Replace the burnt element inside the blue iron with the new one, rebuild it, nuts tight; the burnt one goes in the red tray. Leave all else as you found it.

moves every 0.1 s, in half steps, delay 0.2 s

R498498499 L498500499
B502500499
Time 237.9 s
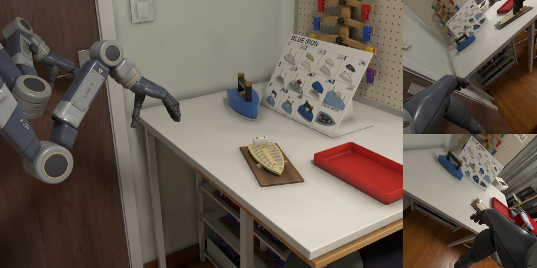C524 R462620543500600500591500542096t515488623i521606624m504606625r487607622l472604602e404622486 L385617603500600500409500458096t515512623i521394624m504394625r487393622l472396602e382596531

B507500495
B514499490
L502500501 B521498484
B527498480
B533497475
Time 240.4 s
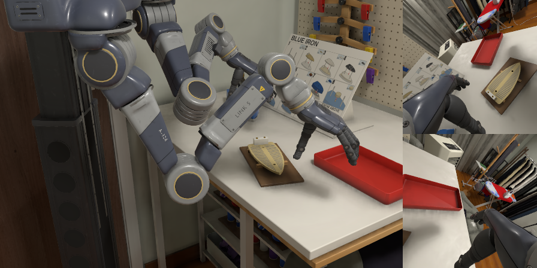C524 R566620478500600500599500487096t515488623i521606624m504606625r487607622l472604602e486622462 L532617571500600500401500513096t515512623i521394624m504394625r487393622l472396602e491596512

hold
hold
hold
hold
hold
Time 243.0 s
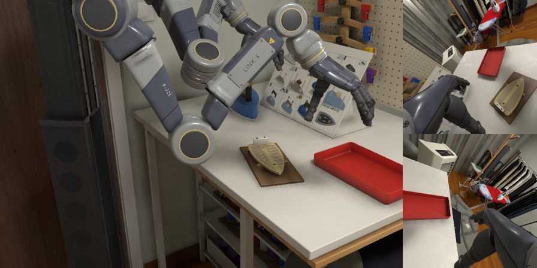C524 R569594475500600500599500485096t515488623i521606624m504606625r487607622l472604602e491596460 L537591568500600500401500515096t515512623i521394624m504394625r487393622l472396602e497571509

hold
hold
hold
E501500
E516504
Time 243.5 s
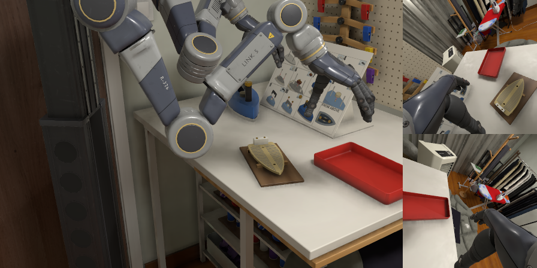C524 R569593475500600500599500485096t515488623i521606624m504606625r487607622l472604602e489594460 L537589568500600500401500515096t515512623i521394624m504394625r487393622l472396602e495569509

E540512
E562518
E566519
L498498502 E548514
hold
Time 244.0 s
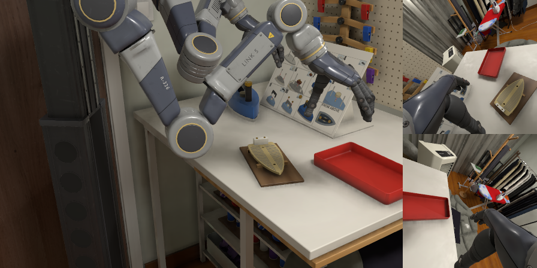C524 R569592475500600500599500485096t515488623i521606624m504606625r487607622l472604602e489594460 L537589568500600500401500515096t515512623i521394624m504394625r487393622l472396602e495569509

hold
hold
hold
hold
hold
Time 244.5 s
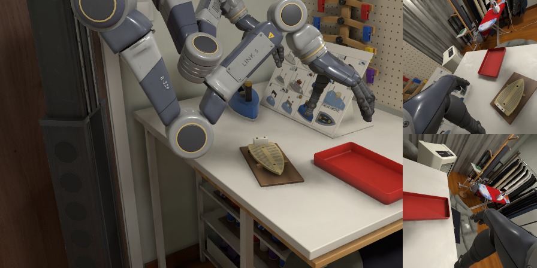C524 R569592475500600500599500485096t515488623i521606624m504606625r487607622l472604602e489594460 L537589568500600500401500515096t515512623i521394624m504394625r487393622l472396602e496569509

hold
Lr500501500
Li501500500m501500500r500518501l500505503
Li502500500r501549490l503533506
Lm502500500r502563461l507560489
Li502500500r502546449l507559461
Lr502520458l503532454
Lr501503482l501507468
Ll501499490
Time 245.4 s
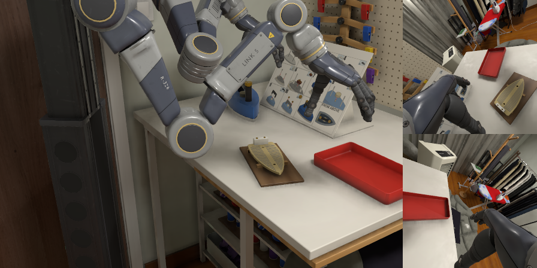C524 R569592475500600500599500485096t515488623i521606624m504606625r487607622l472604602e489594460 L537589568500600500401500515096t515512623i523394624m506394625r489457588l478454593e496569509

R498500499 L497500501t500497501i500506501m500503500r500499495l500500495
R488500490500502500500 L498504514500508500500t500489501i500515501m500512500r500499496l500500497
R474502475500504500500 L497508530500516500500t500489501i500514501m500512500
R460504460500506500500 L497514549500524500500t500488500i500511500m500512500r500500499e587502556
R448506446500508500500 L496518561500528500500t500489500i500511500m500512500e631436551
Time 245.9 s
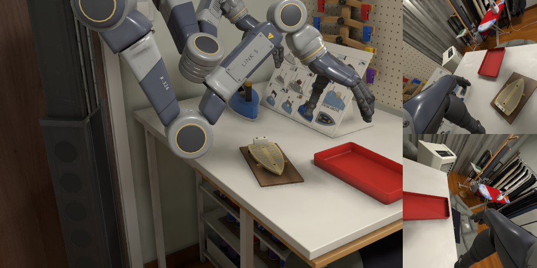C524 R568592474500600500599500484096t515488623i521606624m504606625r487607622l472604602e489594460 L537590569500600500402500517094t515509624i524401626m506398625r490460567l478461560e498569511

R437508434500508500500 L496518566500532500500t500487500i500511500m500512500e651378560
R431510426500510500500 L498518566500536500500t500486500i500511500m500512500e635376586
R427510425500510500500 L498518568500536500500t500488500i500510500m500512500e600408604
R425508424499510502500 L495518572501536498500t500490500i500505500m500505500e571436608
R427508425499512502500 L495518572503536499500t500498500i500504500m500505500e548456603
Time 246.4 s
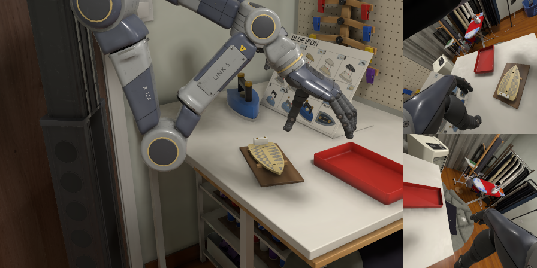C524 R553595458500600500597500477096t515488623i521606624m504606625r487607622l472604602e475600458 L537595585500600500410500544055t515489624i524420626m506417625r490460566l478461559e531551529

R427510425498512499500 L497518570502536501500t500498500m500503500e531474596
R428510423500510500500 L497518570502536501500t500496499i500505499m500504499e520486592
R428510421499510502500 L497518570500536500500t500501500i500501500m500501500e512496583
R428510423499510502500 L498520568500536500500t500494499i500503499m500503499e504500581
R428510423500510500500 L496520568500534500500t500500501i500498500m500500501e500500573
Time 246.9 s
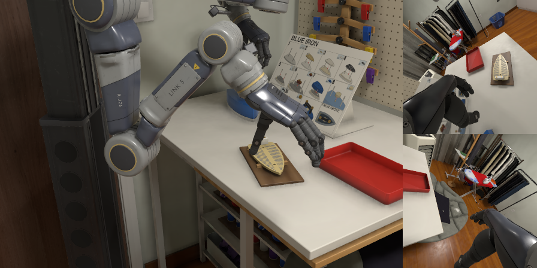C524 R533597437500600500594500467096t515488623i521606624m504606625r487607622l472604602e459603461 L536600605500600500430500572039t515481624i524427626m506426625r490460566l478461559e544540557

R428510423500512500500 L496520568501534498500e498488575
R428510423499512502500 L496518568503536499500e494480574
R431510426499510502500 L498518566502536501500t500501500e489476576
R436510430500510500500 L499518565500534500500e484480572
R448506444498508499500 L499514556501528498500e483484562
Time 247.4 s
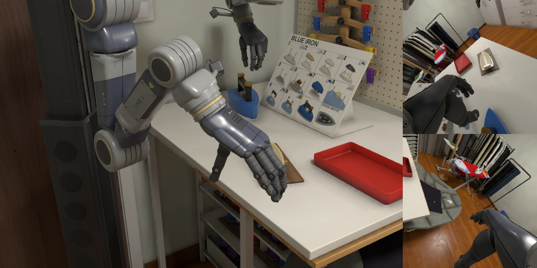C524 R514600416500600500590500457096t515488623i521606624m504606625r487607622l472604602e454603465 L536606624500600500459500591037t515479625i524427625m506427626r490460566l478461559e544538580

R464504462 L498510541501520498500e485484548
R481502480500502500500 L497506522502512501500e491488529
R492500491
hold
R498502499 L499498497
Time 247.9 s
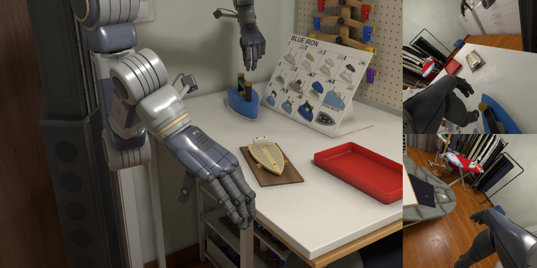C524 R502602403501600500588500453096t515488623i521606624m504606625r487607622l472604602e456603464 L536610638500600499481501598038t515480625i524427625m506427626r490460566l478461559e540533595

hold
hold
hold
L497498497
R496500499 L495498496
hold
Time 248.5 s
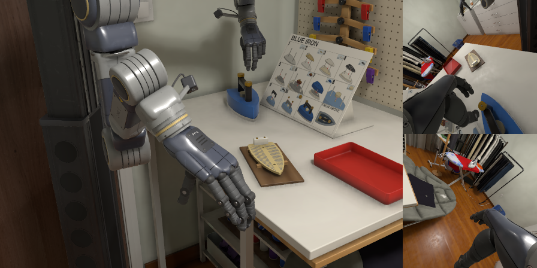C524 R502602403500600500588500452096t515488623i521606624m504606625r487607622l472604602e456603464 L536610638500600500481500598038t515480625i524427625m506427626r490460566l478461559e540533595

hold
L498514499t500498500i500501501m500503500
L500534500t500494499i500501500m500503499
L500552500t501480496i499509499m500510497r500500498l501499498
L499560502501500498500t500494499i500504499m500503499r500500499l501500500
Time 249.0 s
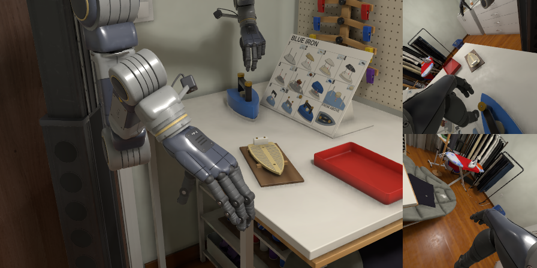C524 R502602403500600500588500452096t515488623i521606624m504606625r487607622l472604602e456603464 L536611637500600500481500598037t515479625i524427625m506427626r490460566l478461559e540534595

L499548502t501485496i499509498m500508498r500500498l500500498
R497498497 L498532499t499509502i500498501m500496502r500500501l500500501e494514506
L499514497l500500501e498504508
Lt500513503i501495501
L499508497t500511502i501498500
